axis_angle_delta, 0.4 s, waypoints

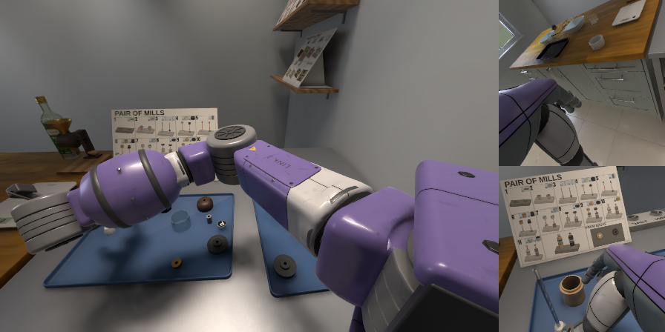R 636 -117 1003, 63 12 -77, 21 -98 3, 44, tips 15 6 124, 15 87 125, 6 44 74, -10 40 66. L 328 498 1136, 0 0 -100, -100 0 0, 96, tips 15 12 123, 21 -106 124, 4 -106 125, -13 -107 122. Base. Head -52 31. Camera 140 -70 1344, 53 -67 -51, -78 -62 0

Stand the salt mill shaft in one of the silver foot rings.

right position: 1.2 1.0 -1.3; rotation: 0.43 -0.61 0.67 0.2; gripper: 4.5; thumb: 0.0 0.0 0.0; index: 0.0 0.0 0.0; middle: 0.0 0.0 0.0; ring: 0.0 0.0 -0.1
left position: 0.0 0.0 -0.1; rotation: 0.98 0.04 -0.18 0.1
base: 0.0 0.0 0.0
head: 0.1 0.0
